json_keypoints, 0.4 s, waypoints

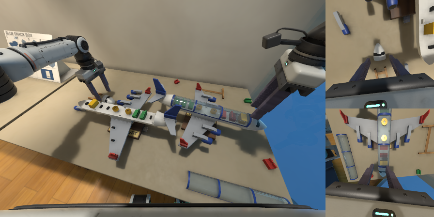R 383 -312 200, 0 0 -100, 87 -50 0, 45. L 627 343 57, 0 0 -100, -95 32 0, 72. Base. Head 0 49. Camera 148 0 474, 66 0 -75, 0 -100 0
{"right": {"points": [382.7, -312.2, 320.5, 354.1, -296.0, 200.5, 410.9, -328.5, 200.4]}, "left": {"points": [627.6, 343.0, 176.8, 583.7, 358.2, 56.9, 671.3, 328.5, 56.8]}, "base": [0.0, 0.0, 0.000], "head": [-0.001, 0.851]}

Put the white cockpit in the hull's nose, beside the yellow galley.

{"right": {"points": [382.9, -312.1, 320.4, 354.2, -295.9, 200.5, 411.1, -328.4, 200.4]}, "left": {"points": [627.9, 342.3, 133.9, 584.2, 357.5, 14.0, 671.7, 327.8, 13.9]}, "base": [0.2, 0.0, 0.000], "head": [-0.002, 0.851]}
